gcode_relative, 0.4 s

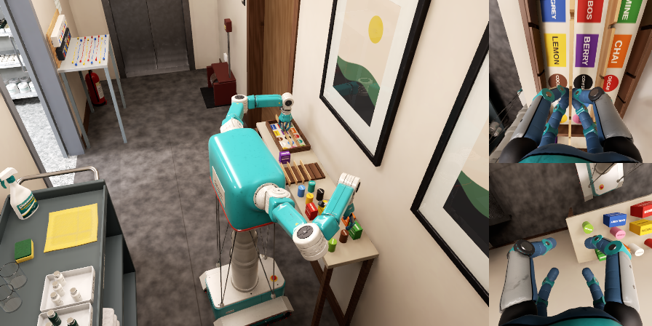R 263 -411 1130, 0 -1 -100, 91 41 0, 59, tips 0 -36 123, 36 0 123, 0 36 123, -36 0 123. L 460 514 933, -2 2 -100, 77 64 0, 2, tips 0 8 121, 7 0 122, 0 -8 122, -9 0 122. Base. Camera -431 -1201 2276, 26 72 -65, 94 -34 -1

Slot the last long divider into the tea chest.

T1 G91 G1 X0.0 Y0.0 Z0.0 A0.0 B0.0 C0.0 S59.9
T2 G91 G1 X-0.6 Y-0.5 Z-5.4 A0.0 B0.1 C0.5 S0.0
